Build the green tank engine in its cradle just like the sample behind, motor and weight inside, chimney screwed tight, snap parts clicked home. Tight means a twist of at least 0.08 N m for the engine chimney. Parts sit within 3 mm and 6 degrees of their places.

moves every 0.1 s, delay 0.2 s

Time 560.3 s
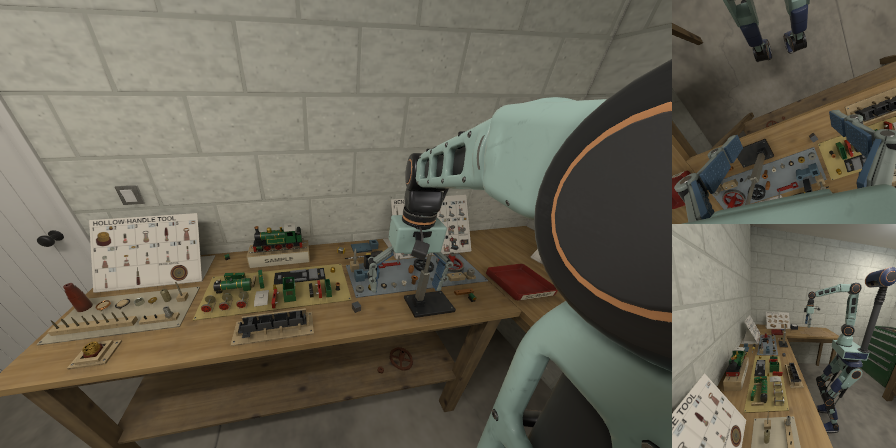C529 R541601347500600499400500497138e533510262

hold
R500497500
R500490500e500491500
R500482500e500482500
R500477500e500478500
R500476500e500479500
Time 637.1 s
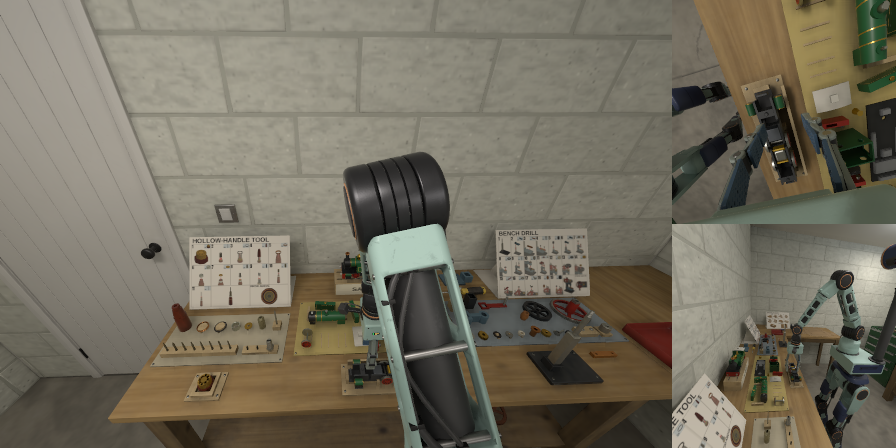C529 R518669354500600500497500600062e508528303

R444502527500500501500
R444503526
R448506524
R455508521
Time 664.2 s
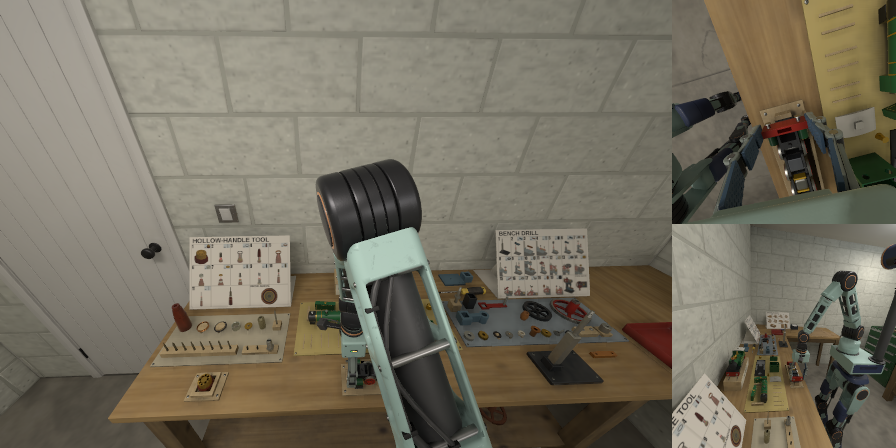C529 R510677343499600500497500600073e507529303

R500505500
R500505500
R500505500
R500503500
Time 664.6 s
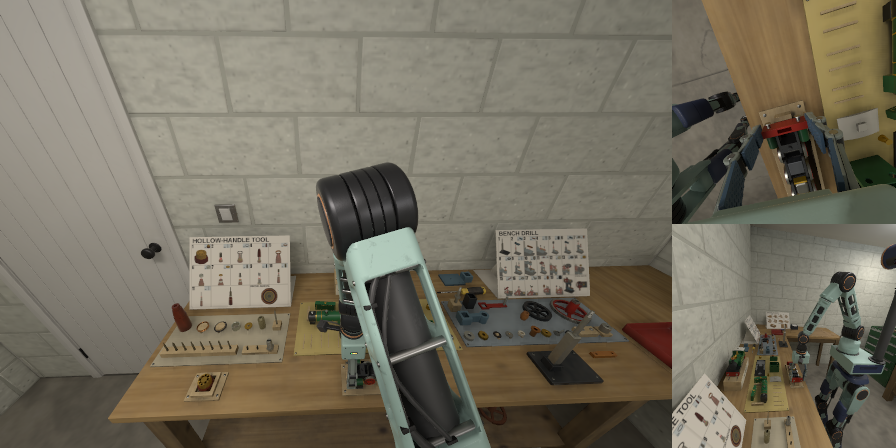C529 R510679343499600500497500600073e507530304

hold
hold
R500501500500500500510
R500501500500500500507
hold
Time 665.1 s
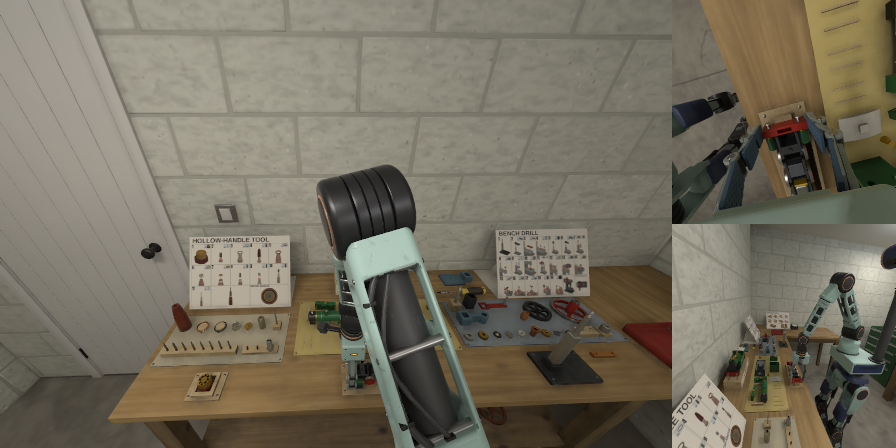C529 R510680343499600500497500600073e507531305

hold
R500498500
R500490500
R502483501500500500508
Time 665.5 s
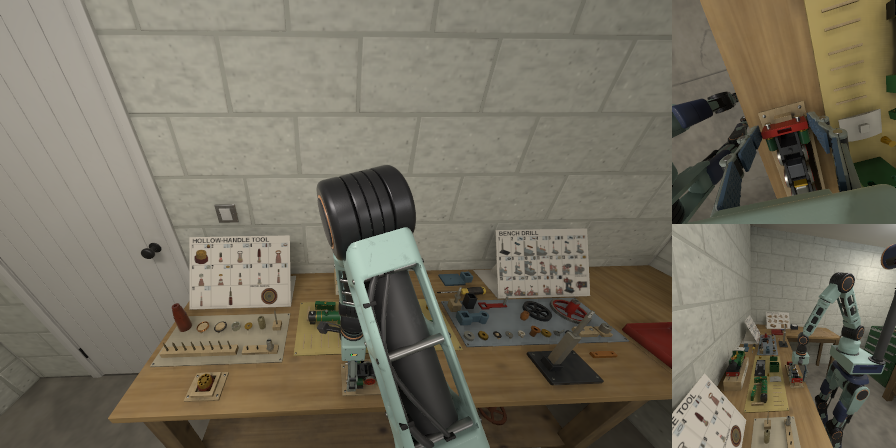C529 R510680343499600500497500600080e507530305

R509482510
R516484522
R525487534
R533488542
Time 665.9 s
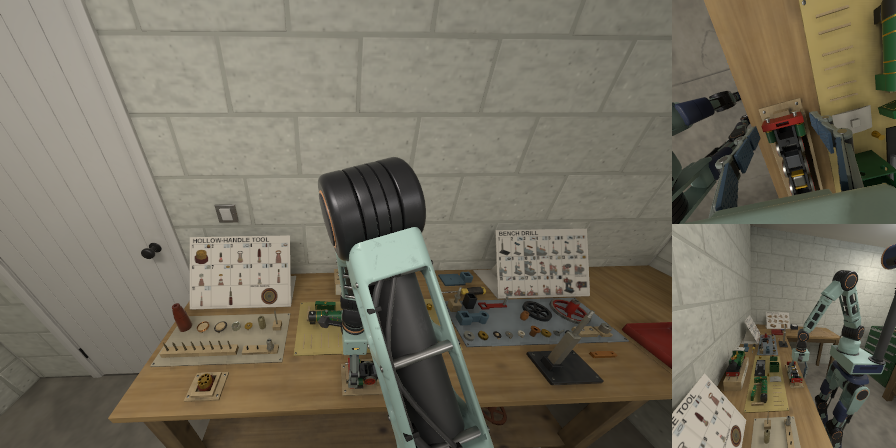C529 R513673347499600500497500600088e509528302

R537490546
R536492547
R536494547
R535496547501500499500
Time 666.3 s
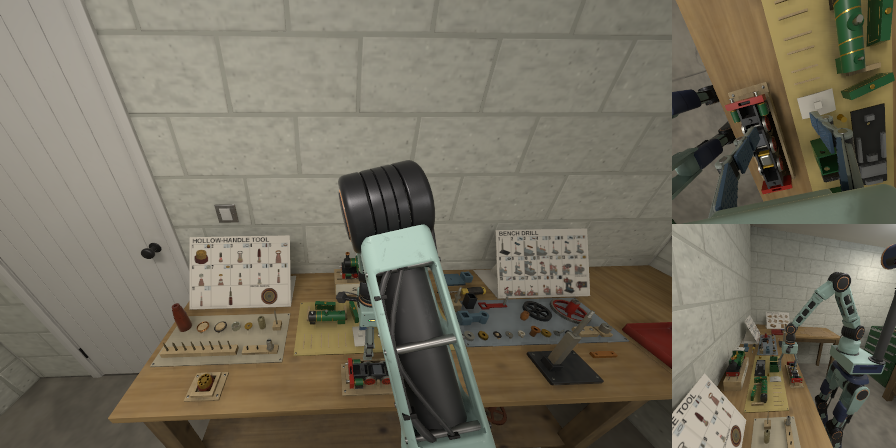C529 R527668365499600499497501600088e515532311

R536499547
R536502548
R536505547
R534506545
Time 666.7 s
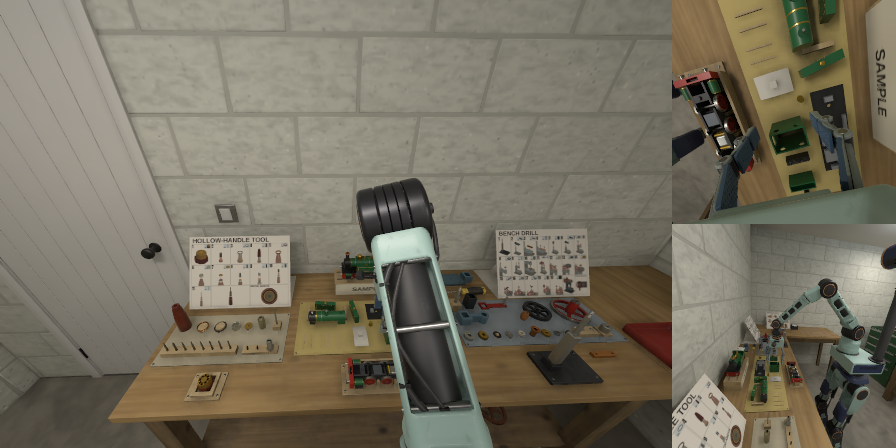C529 R542667386500600499497501600088e522543323

R528508537
R522512529
R513521518
R506529510501500499500
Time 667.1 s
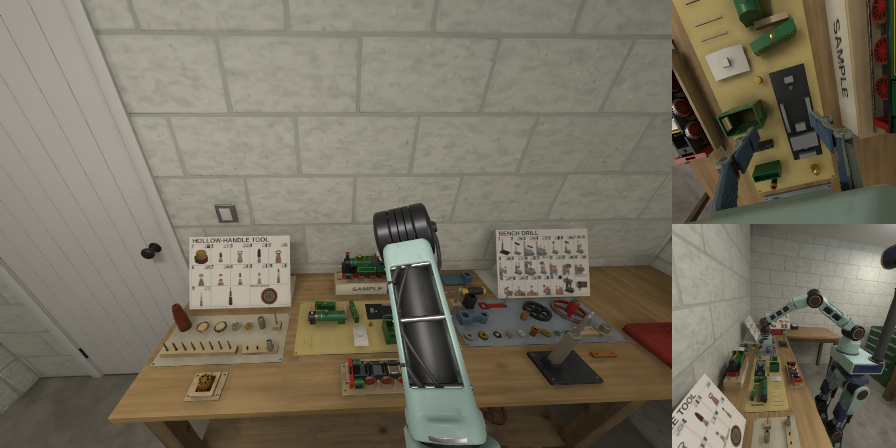C529 R556670403499600499497501600088e531558333

R502525504
R501516501
R501509501
R500506500
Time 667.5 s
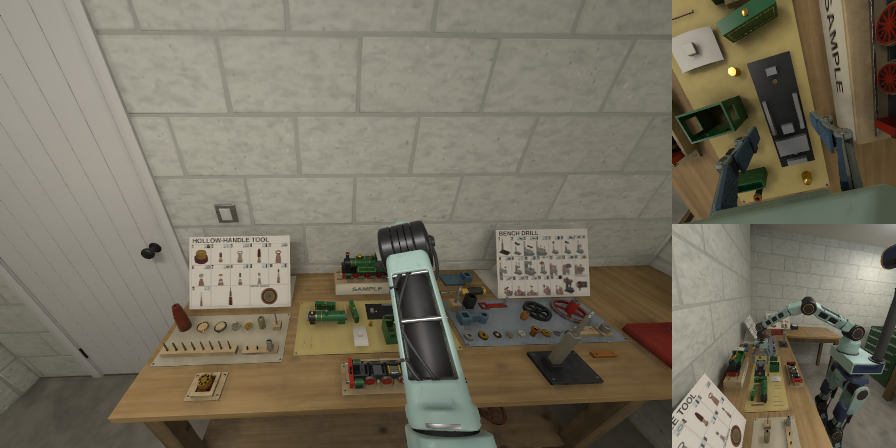C529 R559680407500600499497501600088e532565337

R499503500
R499502500
R500501500
hold
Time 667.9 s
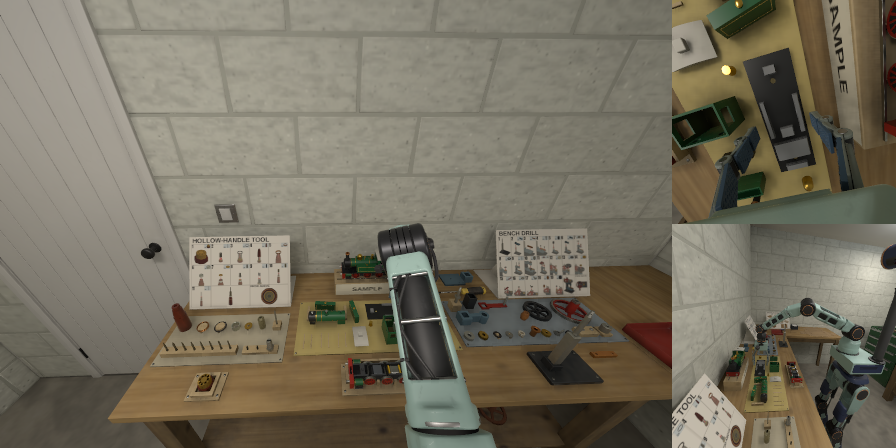C529 R559683407500600500497500600088e532566338

hold
R500507501
R500513501
R500514501
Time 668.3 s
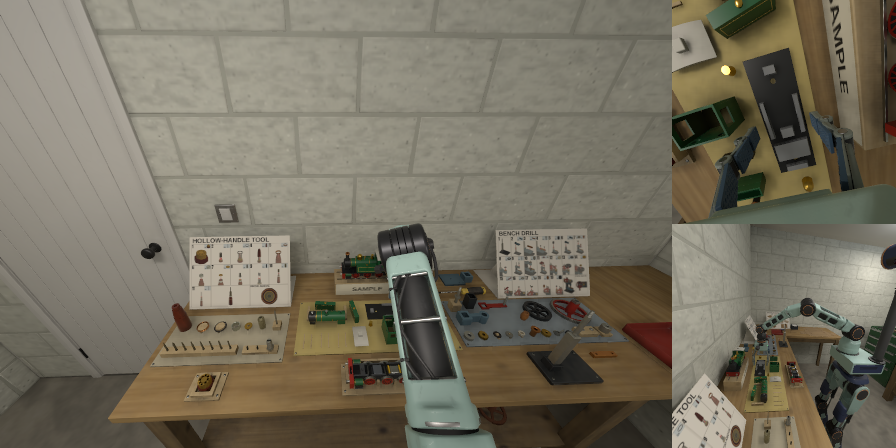C529 R559685408500600500497500600088e532567338

R500511500
R499506500501500500500
hold
hold
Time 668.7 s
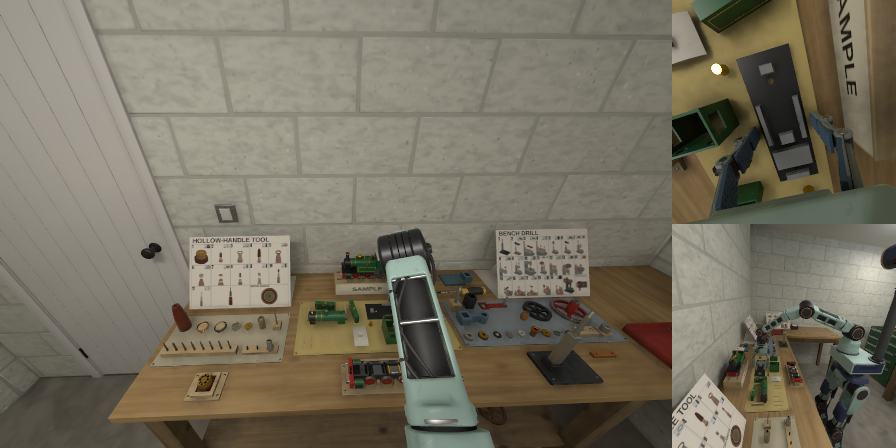C529 R559689408500600500497500600088e533570339

R500499500500500500476
hold
hold
hold
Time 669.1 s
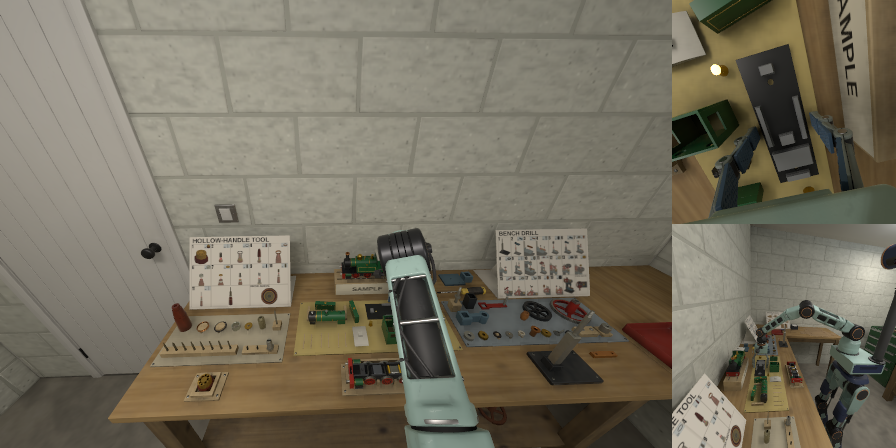C529 R559689408500600500497500600080e533570339

R500501500
hold
hold
hold
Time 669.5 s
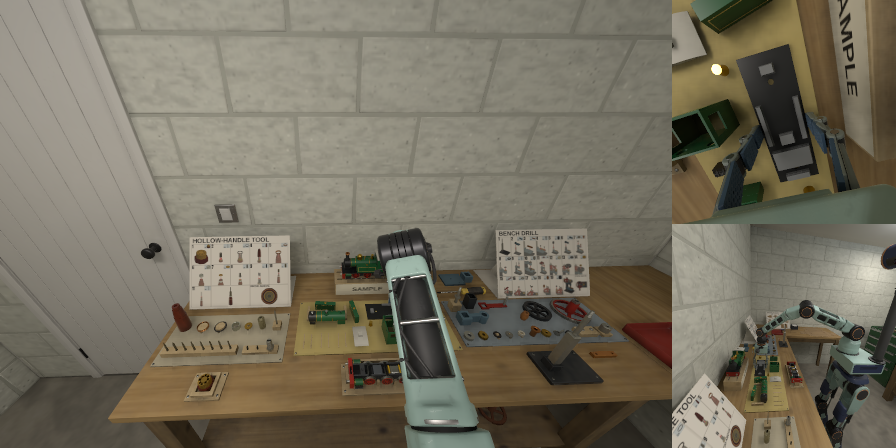C529 R559688408500600500497500600075e533570339

R500498500
R500491499
R498469496
R496451491
R495454487
R494470483
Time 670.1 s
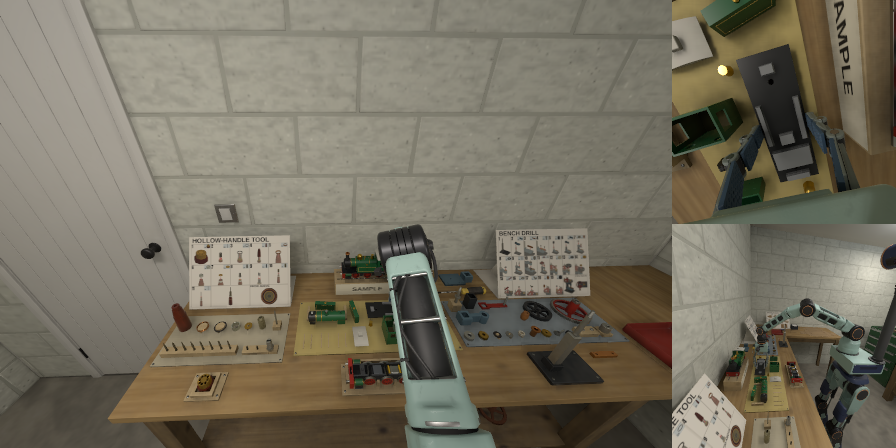C529 R558680406500600501497499600075e531560334

R488483471
R482490458
R478494449
R476498445
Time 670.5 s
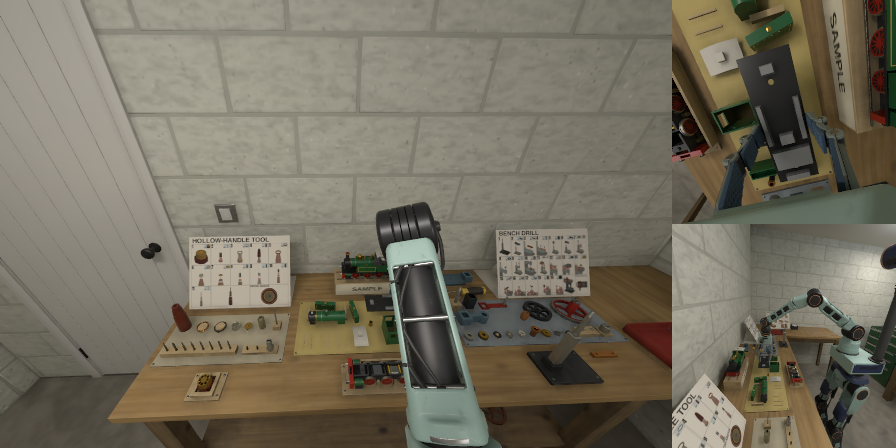C529 R554668396500600501497499600075e527546325

R476501445498499501500
R477504447
R481506454
R484508463
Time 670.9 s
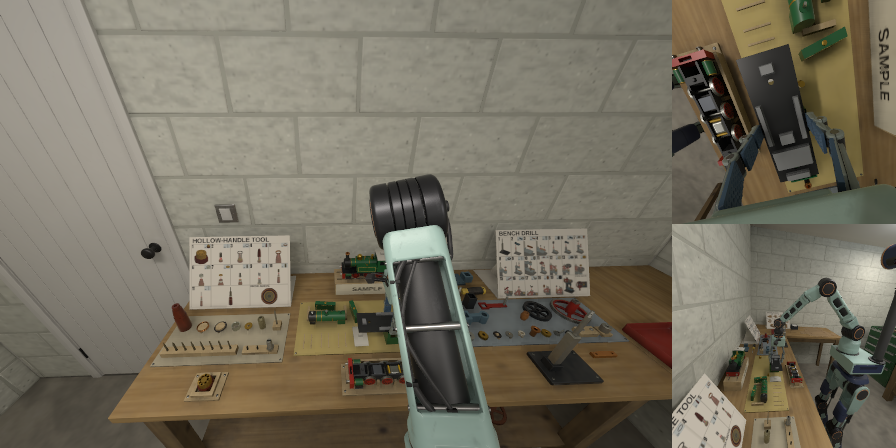C529 R543668369500600501496499600075e522533313

R490510477
R495511489
R499510497
R500506500
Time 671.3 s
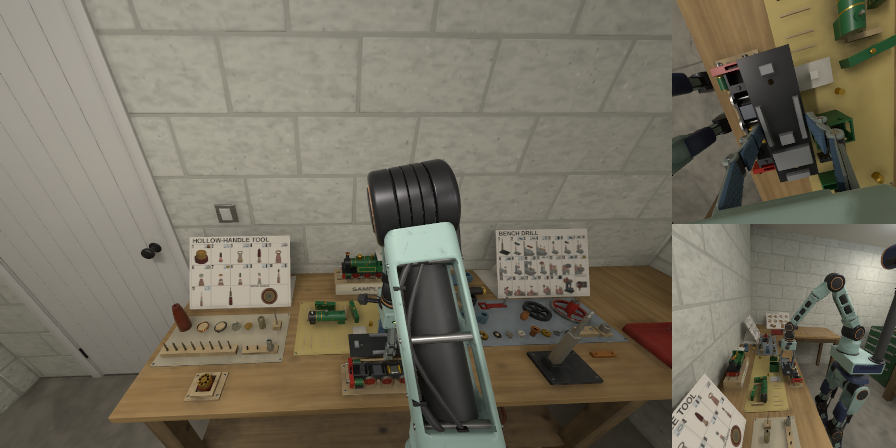C529 R538671358500600500496500600075e521530310

R500503500
R500502500
hold
hold
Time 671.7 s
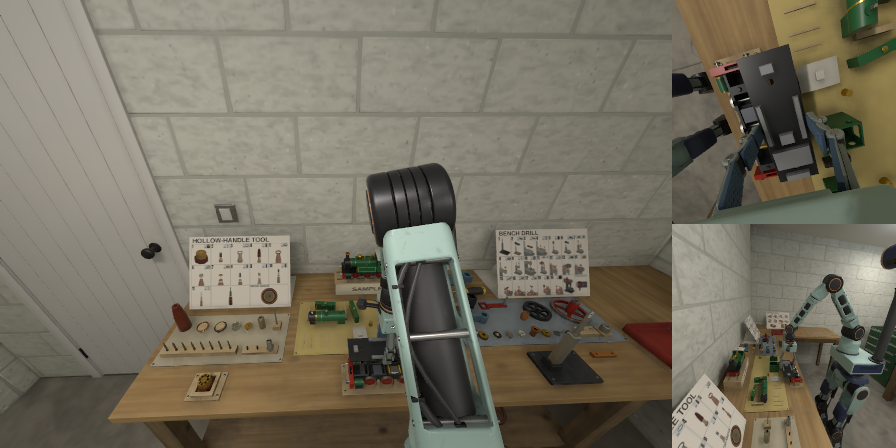C529 R538674358499600500496500600075e521531311

R500500500
hold
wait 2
R500499493
R500498484
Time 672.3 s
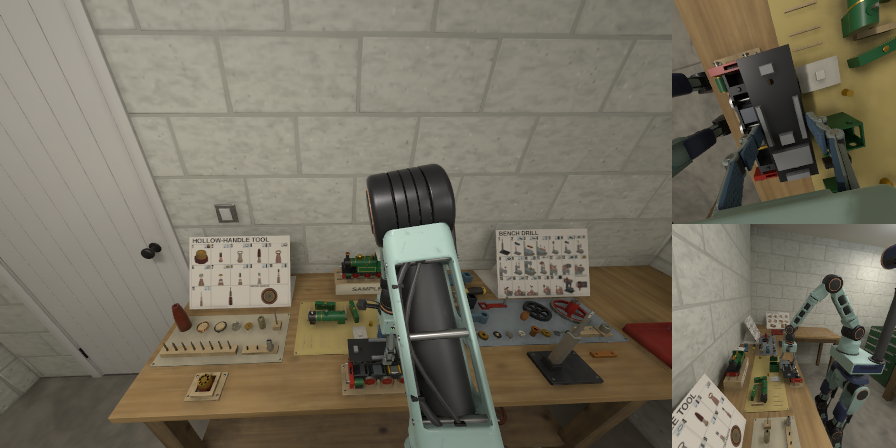C529 R538674358499600500496500600075e521531311

R499498476501501499500
R499500471
R500502476
R501502485
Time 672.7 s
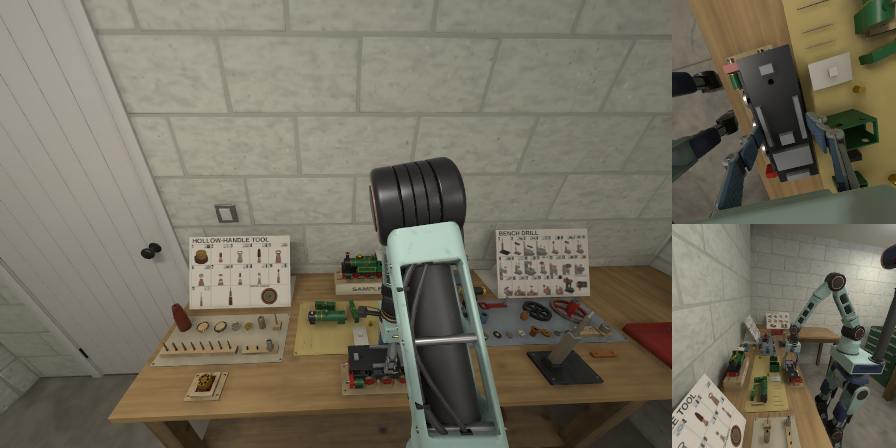C529 R537674347500600501497499600075e521528306

R500501493
hold
hold
hold
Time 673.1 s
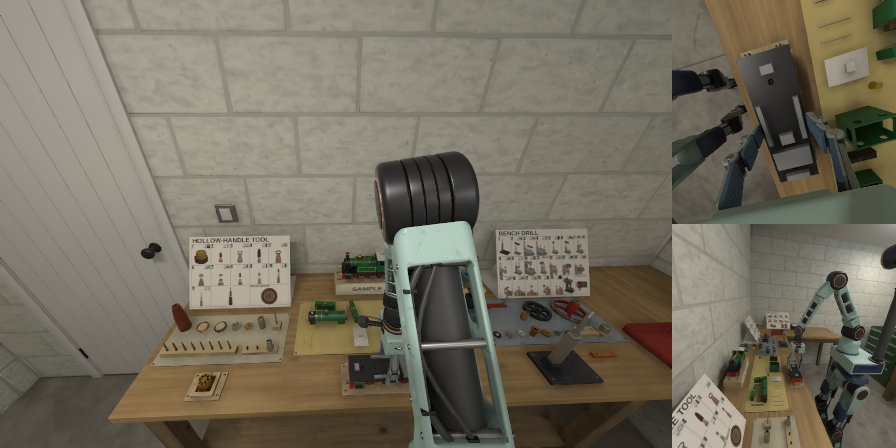C529 R537674344500600501497499600075e522527305

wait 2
R500501501
R500502501
R500503500
R500504499
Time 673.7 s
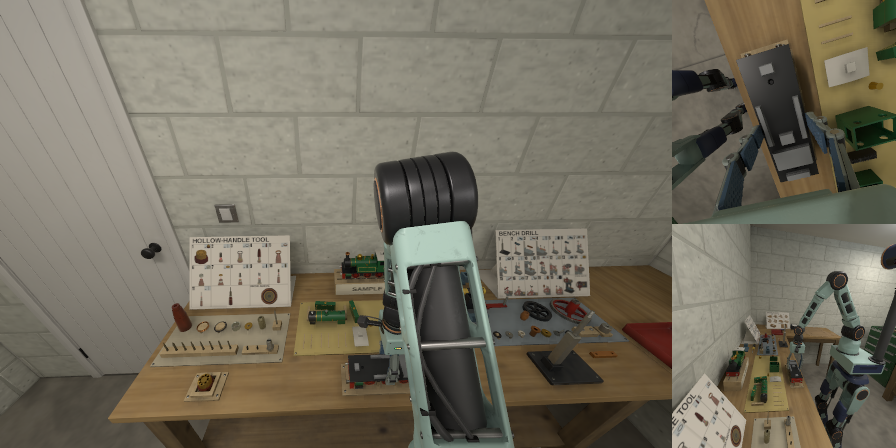C529 R537675344500600500497500600075e522527306

R500503499
R500501500
R500500500
hold
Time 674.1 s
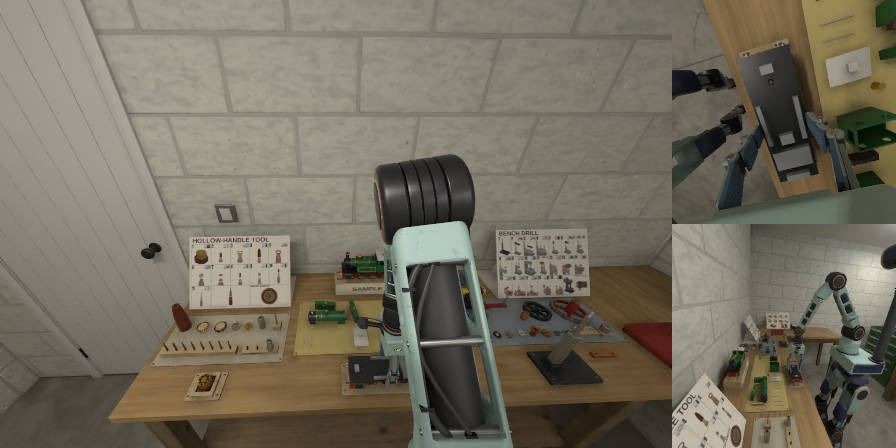C529 R537676344500600500497500600075e522528307

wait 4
R500504500
R500507500
R500510500
R500512500
R500512500
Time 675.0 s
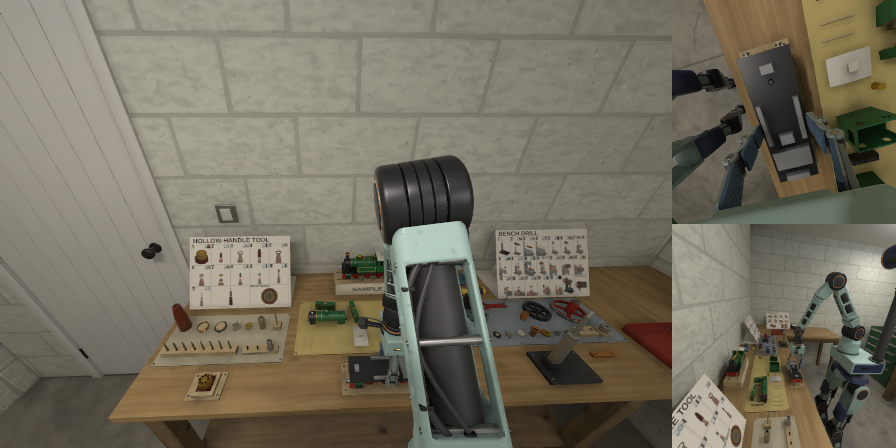C529 R538676345500600500497500600075e522528308

hold
R500506500
R500500500
R500499500
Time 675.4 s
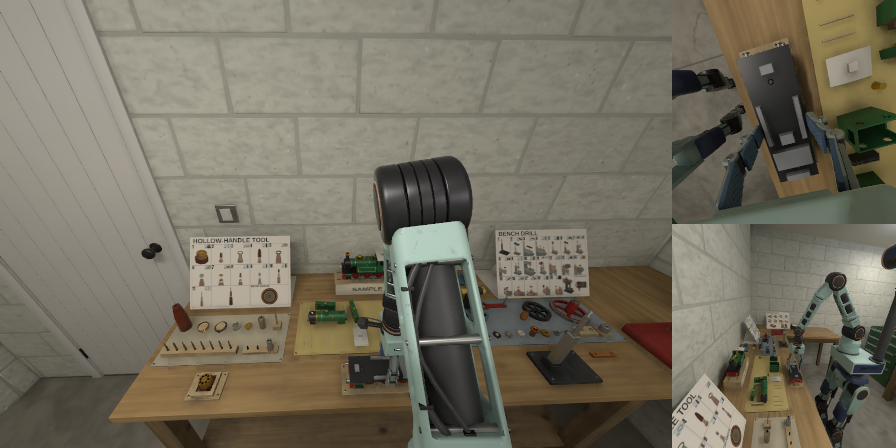C529 R538676345500600500497500600075e522528307

R500498500
hold
hold
R500500500
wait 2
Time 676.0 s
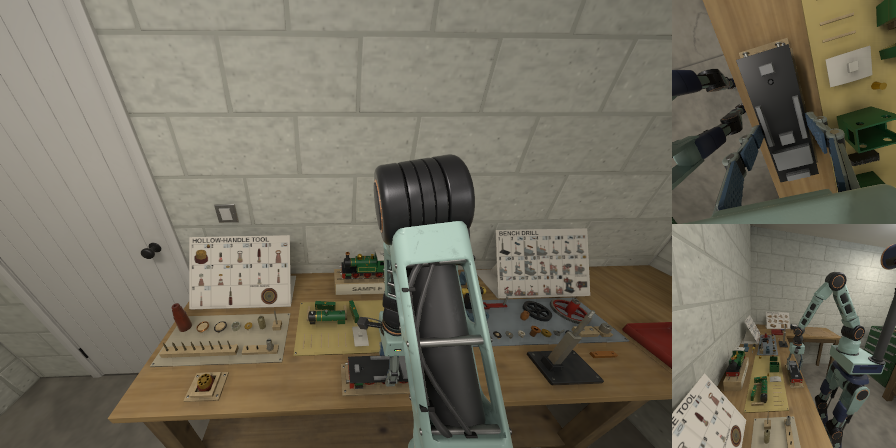C529 R538676344500600500497500600075e522528307

hold
R500500500500500500510
R500500500500500500507
hold
hold
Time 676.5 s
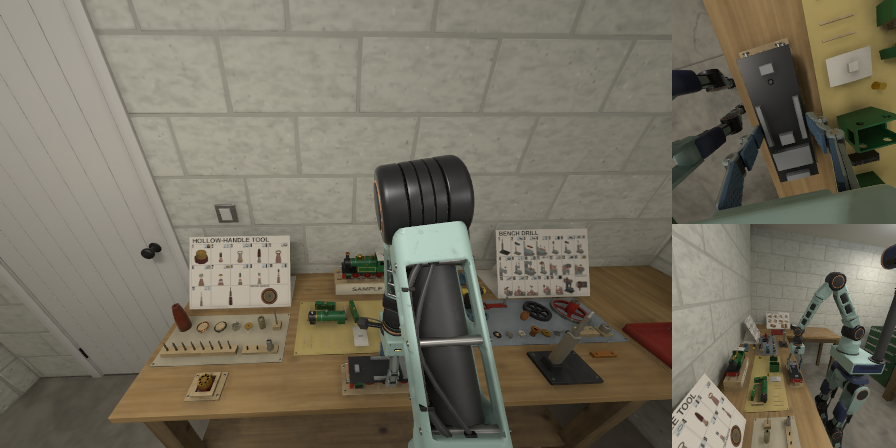C529 R538676344500600500497500600081e522528307

R500497500
R500490500
R496484504500500500467
R487483514
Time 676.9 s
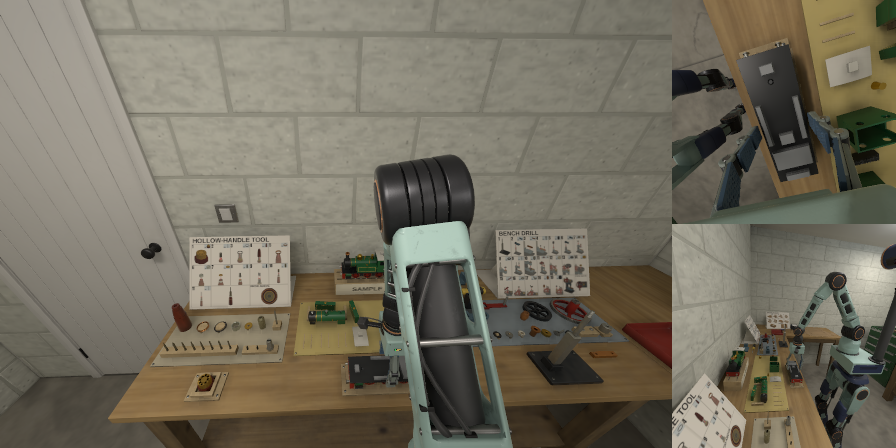C529 R538675344500600500497500600082e522527305

R477485525
R468488536
R462492541
R460494543
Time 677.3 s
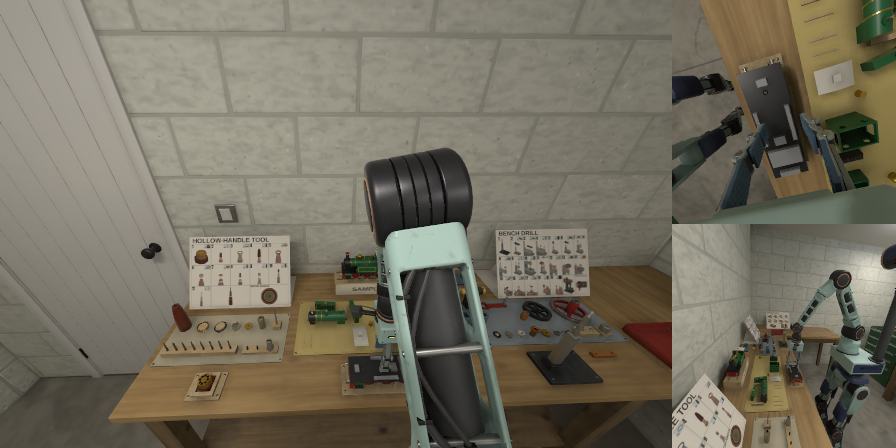C529 R531668352500600500497500600049e515527303

R460496544500500501500
R460498543
R460499543
R459500543
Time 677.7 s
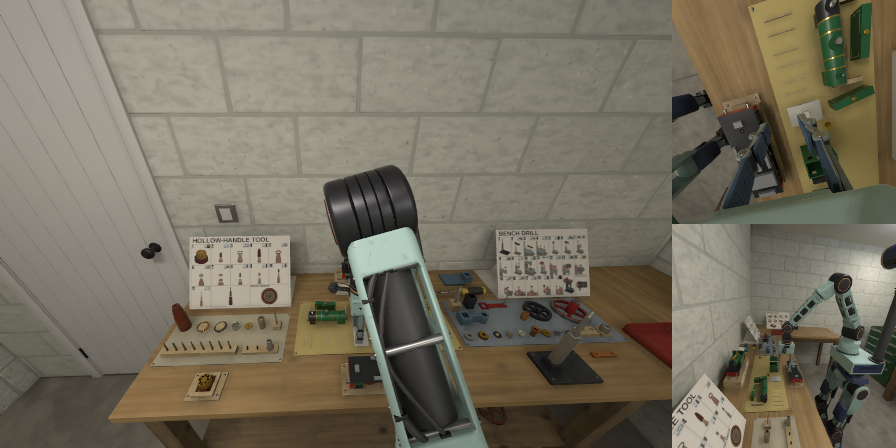C529 R513666371500600499497501600049e505535310

R462503541
R468505535
R476506527
R485506517
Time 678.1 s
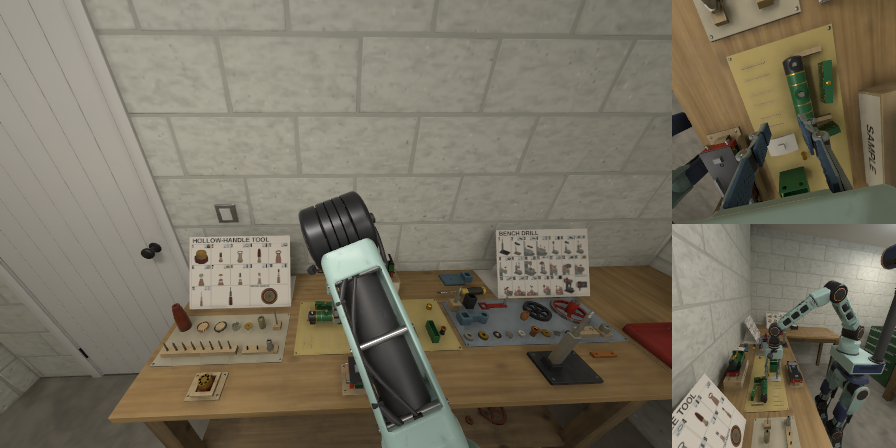C529 R496666389500600499497501600049e498548318

R492506509
R497506504
R500505501
hold
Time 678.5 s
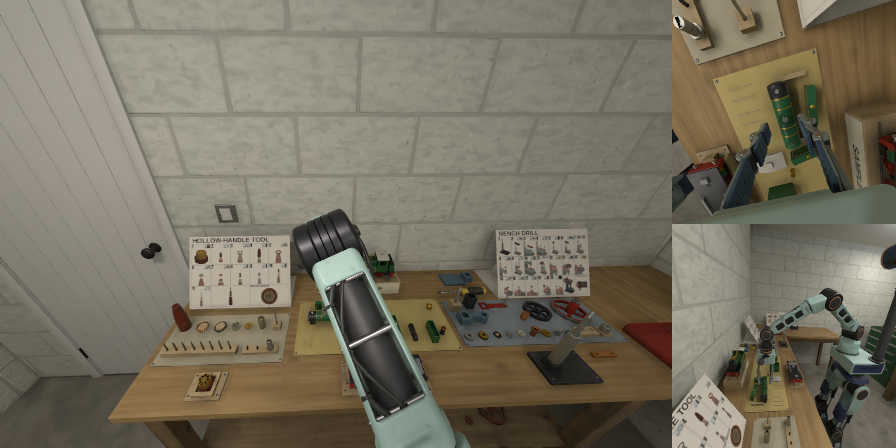C529 R490669396500600499497501600049e496553322

R500501500
R500501500
hold
hold
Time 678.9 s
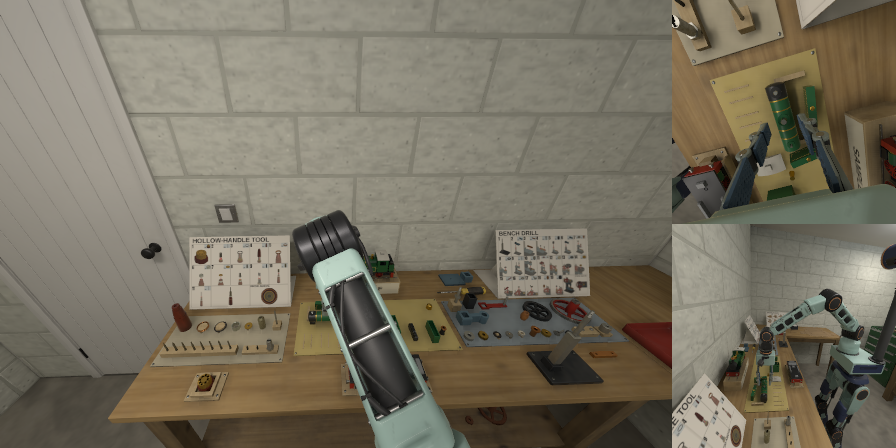C529 R490670396500600500497500600049e496553322

hold
R501510500
R502520499500499500500
R502523499
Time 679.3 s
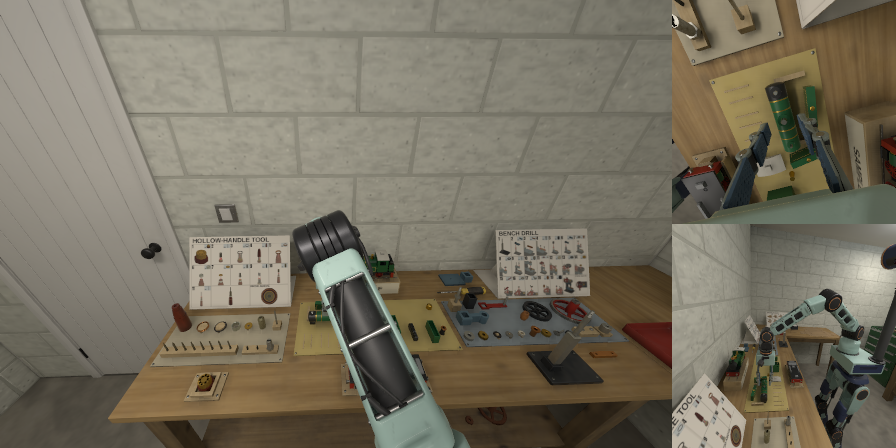C529 R490672396500600500497500600049e496554323

R501520500
R500516500
R500513501
R500507500
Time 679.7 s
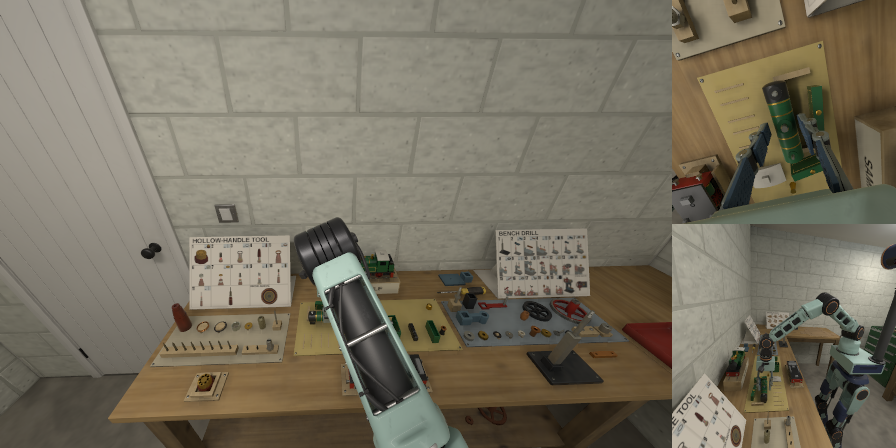C529 R491681396500600500496500600049e496559325

R500502500
hold
R500500500500500500476
hold
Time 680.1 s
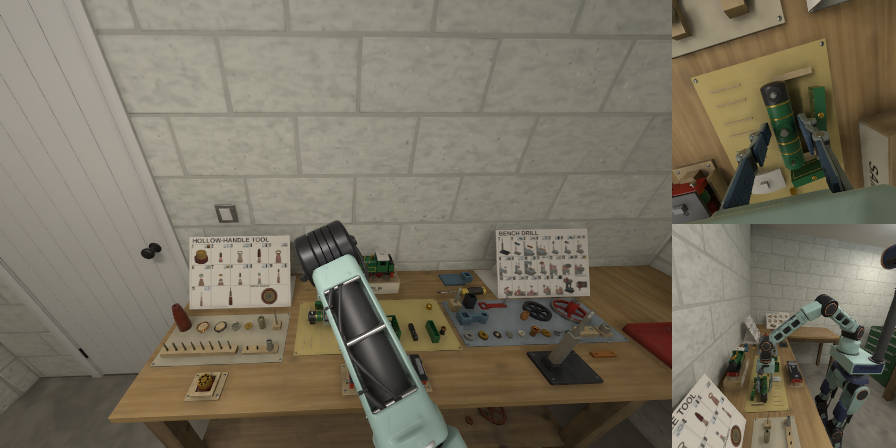C529 R491683396500600500496500600049e495560326

hold
hold
hold
hold
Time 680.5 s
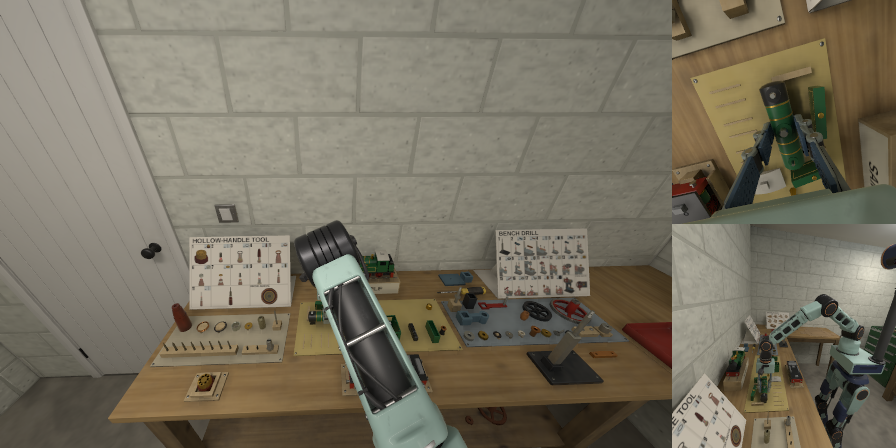C529 R491683396500600500496500600037e496560326

hold
hold
R500491500
R501482498
R507478491
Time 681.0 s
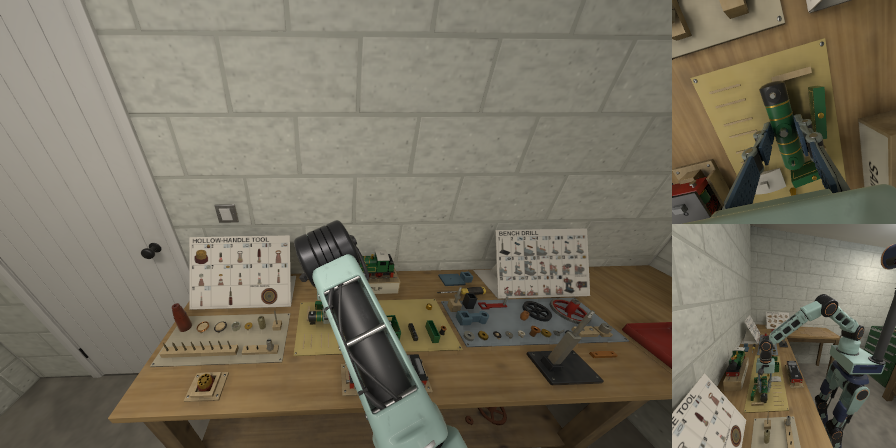C529 R491681396500600500496500600036e496559325

R514479481
R522478470
R529477461
R532479456
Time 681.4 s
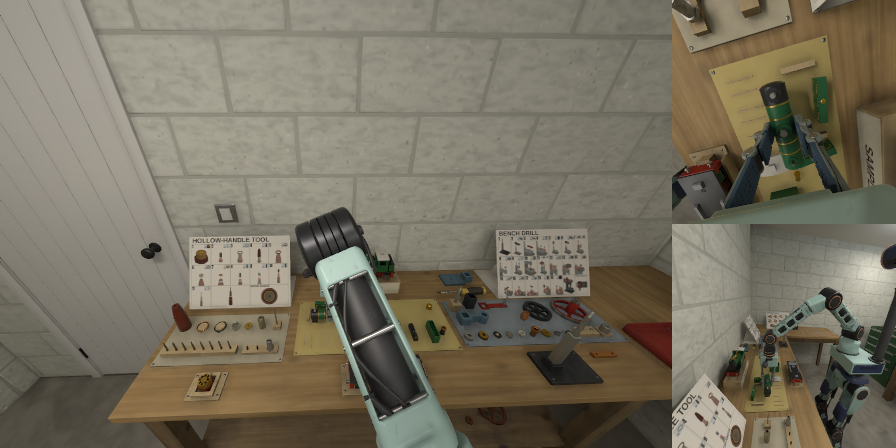C529 R497672388500600501496499600036e499547318

R533481455
R532484456
R532486456
R533493457499501499500
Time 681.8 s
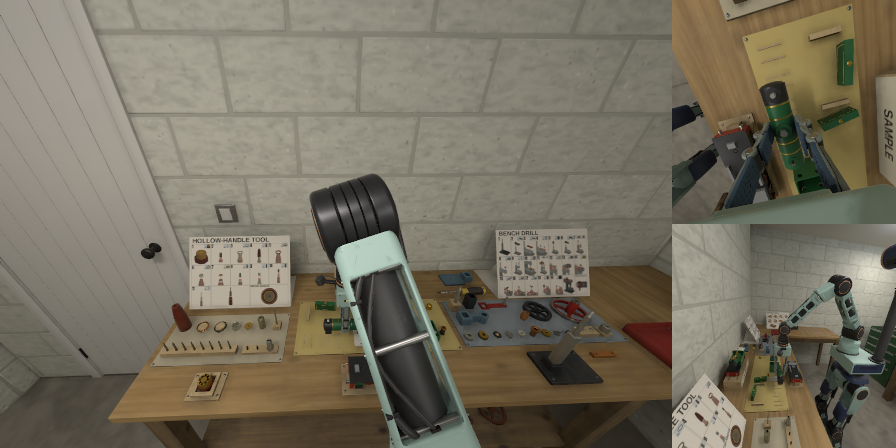C529 R511664368499600501496499600036e507531306

R533499457
R529502461
R523504469
R516506479
